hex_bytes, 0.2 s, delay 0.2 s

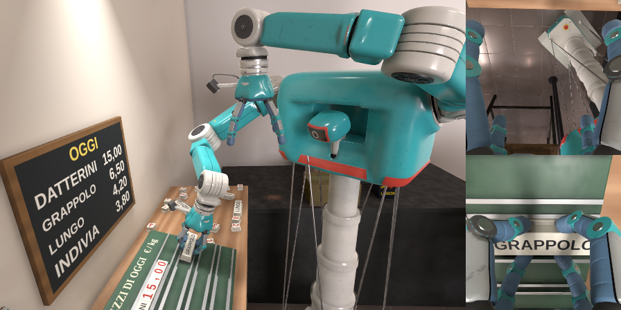R -147 499 682, -38 93 2, 69 27 67, 38, tips 0 -26 122, 25 0 122, 0 25 122, -25 0 122. L 44 142 582, 0 100 0, -68 0 73, 126, tips 0 73 123, 73 0 123, 0 -73 123, -73 0 123. Base. Camera 573, -1 31 95, 100 4 0

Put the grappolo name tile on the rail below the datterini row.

7C57D280B7EE7E5804D25800800800800800800800800800800800800800800800800800800000800800800800800800800800800800800800800800800
